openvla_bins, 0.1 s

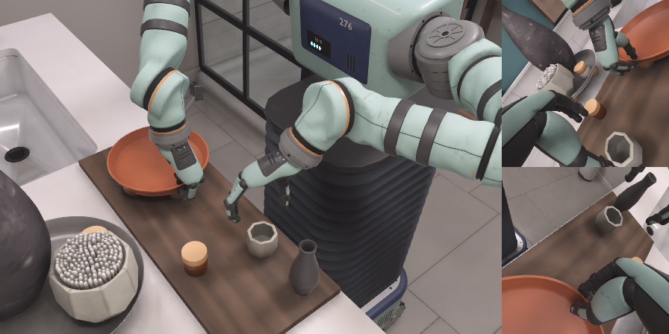R -120 32 889, -27 43 86, 55 80 -23, 3, tips 13 31 104, 18 46 106, 4 47 106. L 14 61 773, -1 74 68, 96 -18 21, 66, tips 13 0 105, 17 -78 106, 3 -79 105. Base. Camera 696, 0 -74 -68

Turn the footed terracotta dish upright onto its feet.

129 125 122 128 128 128 31 128 124 127 128 133 127 128 132 127 129 132 133 128 125 125 207 128 128 128 128 128 128 128 128 128 128 128 128
